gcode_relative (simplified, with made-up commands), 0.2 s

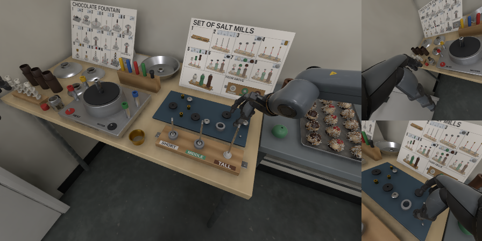R 543 -199 939, 2 39 -92, 99 -16 -5, 28, tips 17 15 124, 26 77 125, 6 44 75, -13 40 66. L 443 452 1108, 1 1 -100, -88 -47 -1, 96, tips 17 13 122, 29 -106 123, 6 -107 125, -18 -107 121. Base. Head 0 49. Camera 128 -1 1392, 66 0 -75, 0 -100 0

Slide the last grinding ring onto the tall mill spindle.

T1 G91 G1 X3.1 Y8.8 Z-21.3 A0.4 B0.2 C1.6 S28.8
